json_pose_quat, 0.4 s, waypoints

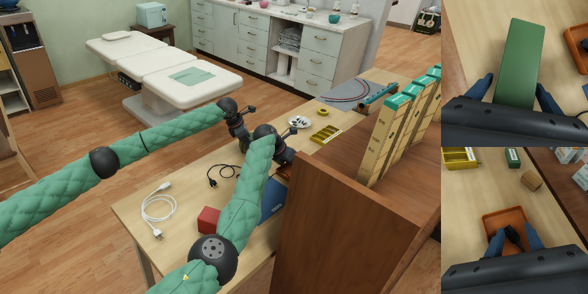R 1179 -8 37, 57 -37 -73, -20 -93 32, 42. L 1150 220 33, 43 -26 -87, -51 -86 0, 88. Camera 376 -481 790, 52 61 -60, 75 -66 0
{"right": {"position": [1.179, -0.008, 0.037], "rotation": [0.187, 0.929, -0.044, 0.316], "gripper": 0.042}, "left": {"position": [1.150, 0.220, 0.033], "rotation": [0.071, 0.931, -0.257, 0.250], "gripper": 0.088}}

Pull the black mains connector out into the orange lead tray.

{"right": {"position": [1.174, 0.006, 0.075], "rotation": [0.188, 0.929, -0.044, 0.315], "gripper": 0.058}, "left": {"position": [1.138, 0.228, 0.081]}}
